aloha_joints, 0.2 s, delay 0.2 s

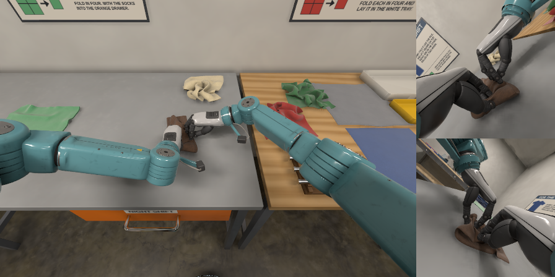R joints 69 5 -62 38 124 -58 -88, 585 62 849, 2 53 -85, 3 85 53, 0, tips 12 48 121, 21 43 123, 2 49 125. L joints 84 28 -109 110 6 -84 108, 553 104 844, 40 4 -92, -91 -10 -40, 11, tips 15 -32 125, 21 -58 127, 4 -58 126. Torso joints 266. Base. Head 0 49. Camera 162 0 1318, 66 0 -75, 0 -100 0
[1.459, 0.497, -1.895, 1.925, 0.104, -1.471, 1.893, 0.11, 0.015, -0.032, 0.125, 0.021, -0.058, 0.127, 0.004, -0.058, 0.126, 1.206, 0.085, -1.086, 0.663, 2.164, -1.013, -1.543, 0.00, 0.012, 0.048, 0.121, 0.021, 0.043, 0.123, 0.002, 0.049, 0.125, 0.266, 0.000, 0.000, 0.000, 0.001, 0.850]

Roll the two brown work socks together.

[1.454, 0.486, -1.935, 1.914, 0.036, -1.488, 1.934, 0.00, 0.018, -0.064, 0.112, 0.019, -0.034, 0.116, 0.005, -0.047, 0.120, 1.208, 0.084, -1.086, 0.661, 2.164, -1.013, -1.543, 0.00, 0.020, 0.077, 0.104, 0.017, 0.024, 0.110, 0.006, 0.037, 0.118, 0.265, 0.000, 0.000, 0.000, 0.002, 0.850]
